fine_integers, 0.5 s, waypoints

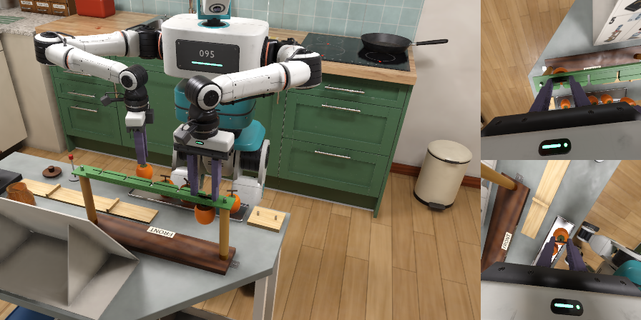R 348 -152 139, 0 0 -100, -97 -26 0, 30. L 578 120 219, 0 0 -100, -9 -100 0, 43. Base. Camera 1328 354 806, -83 -17 -53, -22 98 3
34842,-15205,13859,-24938,19067,-41,2970,57849,12036,21890,-31369,1352,-25,4264,0,0,0

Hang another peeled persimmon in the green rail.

37497,-15556,16318,-27313,15457,-53,2672,56786,12171,25920,-31390,825,-30,4264,-2,-1,-2
